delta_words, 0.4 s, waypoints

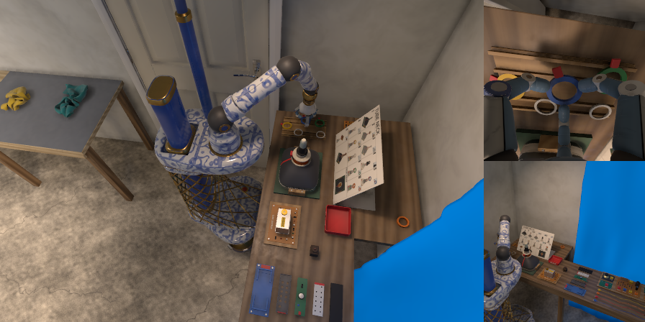R 249 1323 1089, -1 100 0, 83 1 -56, 45, tips 0 -31 132, 26 15 133, -27 15 133. Base. Camera 1366, -7 84 53, 100 8 0

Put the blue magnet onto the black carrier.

R left 3 up 61 near 17 ccw 8 tipleft 1 close 14t500504498i494496497m508496496
